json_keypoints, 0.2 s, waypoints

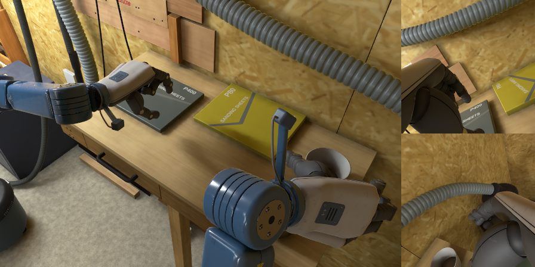R 675 -449 225, 74 35 -57, 36 -93 -10, 136, tips 21 -15 175, 30 148 177, 6 149 178, -18 150 173, -40 147 146. L 688 54 99, 56 -3 -83, -82 -15 -55, 38, tips 22 -23 177, 22 -102 177, 9 -62 103, -14 -57 92, -30 -56 83. Camera 238 -540 718, 50 49 -72, 70 -72 0
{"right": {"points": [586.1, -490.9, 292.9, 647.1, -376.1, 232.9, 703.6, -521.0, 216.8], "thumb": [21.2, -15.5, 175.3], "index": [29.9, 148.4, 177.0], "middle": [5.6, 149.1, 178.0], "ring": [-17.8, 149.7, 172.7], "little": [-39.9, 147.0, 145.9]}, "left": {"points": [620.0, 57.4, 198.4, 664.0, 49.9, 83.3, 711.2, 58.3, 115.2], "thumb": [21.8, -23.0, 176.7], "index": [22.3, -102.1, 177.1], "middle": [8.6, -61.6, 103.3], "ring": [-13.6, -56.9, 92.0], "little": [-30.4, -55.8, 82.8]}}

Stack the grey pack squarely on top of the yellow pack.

{"right": {"points": [586.4, -490.7, 292.6, 647.6, -376.1, 232.3, 703.8, -521.1, 216.4]}, "left": {"points": [581.0, 92.1, 173.5, 632.4, 101.3, 59.7, 685.4, 111.2, 106.9], "thumb": [21.2, -16.2, 176.2], "index": [21.6, -116.7, 177.6], "middle": [8.6, -61.7, 105.3], "ring": [-14.7, -56.9, 93.7], "little": [-30.4, -55.8, 84.8]}}
